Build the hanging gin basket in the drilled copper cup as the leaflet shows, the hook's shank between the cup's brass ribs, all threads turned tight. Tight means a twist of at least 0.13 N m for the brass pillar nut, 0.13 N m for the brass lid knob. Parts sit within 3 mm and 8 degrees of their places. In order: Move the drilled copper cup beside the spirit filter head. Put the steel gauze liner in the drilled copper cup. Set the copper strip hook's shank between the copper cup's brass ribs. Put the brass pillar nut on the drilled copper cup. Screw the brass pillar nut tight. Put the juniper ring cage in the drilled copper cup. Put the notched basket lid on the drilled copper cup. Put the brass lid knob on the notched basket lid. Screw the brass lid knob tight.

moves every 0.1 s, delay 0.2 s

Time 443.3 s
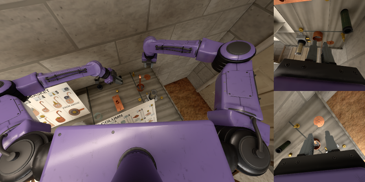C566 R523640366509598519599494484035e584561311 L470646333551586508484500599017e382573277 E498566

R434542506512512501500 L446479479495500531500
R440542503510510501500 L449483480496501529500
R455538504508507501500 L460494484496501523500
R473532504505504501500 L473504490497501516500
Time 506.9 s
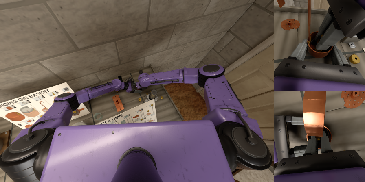C566 R510680340492597524594500533015e586587308 L511683340587547513514500401066e411613283 E498566

R500500500500521500500
hold
R500500500500507500500
hold
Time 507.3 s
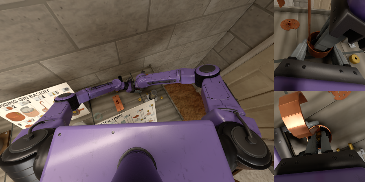C566 R510681340499597526600500506015e583588308 L511683340587547512514500401066e412613283 E498566

hold
hold
hold
R500500500500506500500
R500500500500512500500
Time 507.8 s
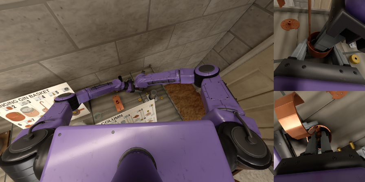C566 R510681340500597526600500502015e582588309 L511683340587547512514500401066e412613283 E498566

R500500500500521500500e492504501
R500500500500527500500
R500500499500532500500
R500500499500533500500e486503502
